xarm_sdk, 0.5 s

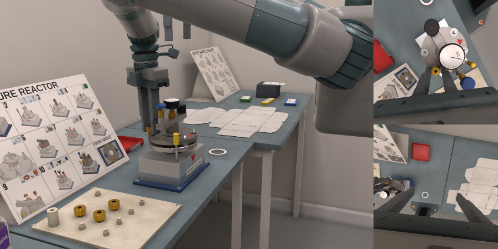R 591 -109 368, 0 0 -100, 0 -100 0, 128. L 536 188 137, -3 -2 -100, -91 42 2, 30. Base. Camera 42 1028 414, 40 -88 -27, -91 -41 -2
right.set_servo_cartesian([591.0, -108.8, 368.2, 179.9, 0.1, 0.0])
right.set_gripper_position(850)
left.set_servo_cartesian([536.3, 188.0, 137.0, 179.0, -1.6, -114.7])
left.set_gripper_position(197)
base.move(0.0, 0.0, 0.0)

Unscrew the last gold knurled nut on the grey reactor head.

right.set_servo_cartesian([591.2, -108.6, 368.0, 180.0, 0.1, 0.0])
left.set_servo_cartesian([536.2, 188.4, 137.2, 181.1, -1.6, -187.1])
